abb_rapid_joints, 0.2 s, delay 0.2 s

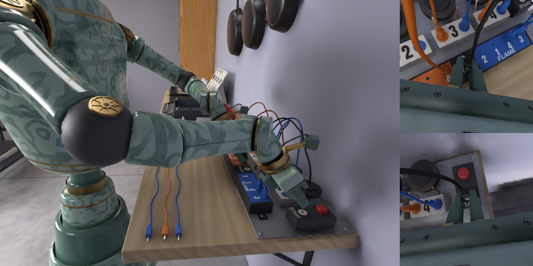R joints 65 29 -74 73 57 -59 55, 660 -173 895, 60 13 -79, 21 -98 -1, 12. L joints 62 25 -82 96 50 -70 71, 540 29 895, 55 -28 -78, -46 -89 0, 12. Torso joints 370. Base. Camera 462 -630 1214, -9 93 -34, 99 11 3
T_ROB_R: MoveAbsJ [64.7,29.1,-73.9,72.8,57.4,-58.9,55.1], vmax, fine, tool0;
T_ROB_R: g_MoveTo 11.8;
T_ROB_L: MoveAbsJ [62.1,25.1,-82.1,96.2,49.5,-70.1,70.6], vmax, fine, tool0;
T_ROB_L: g_MoveTo 11.7;
Set_torso [370.3];
Set_base [0.0,0.0,0.0];

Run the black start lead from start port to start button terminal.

T_ROB_R: MoveAbsJ [64.4,29.3,-73.9,73.0,57.1,-58.7,55.2], vmax, fine, tool0;
T_ROB_R: g_MoveTo 0.0;
T_ROB_L: MoveAbsJ [62.1,24.9,-82.0,94.6,49.6,-68.6,69.2], vmax, fine, tool0;
T_ROB_L: g_MoveTo 0.0;
Set_base [0.0,-0.1,0.0];
